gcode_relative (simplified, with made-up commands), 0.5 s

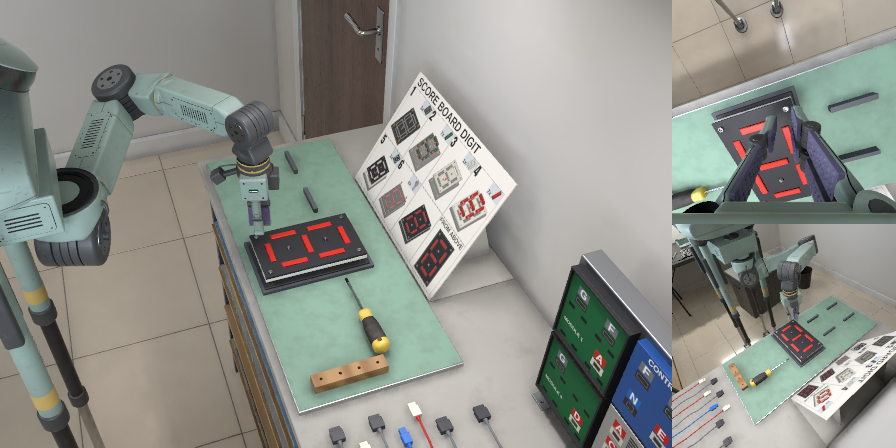R 577 31 94, 1 1 -100, 33 94 1, 18. Base. Camera 333 -1082 1115, 26 69 -67, 94 -34 0

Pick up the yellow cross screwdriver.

G91 G1 X42.4 Y-95.0 Z18.0 A1.5 B-5.2 C33.3 S45.7
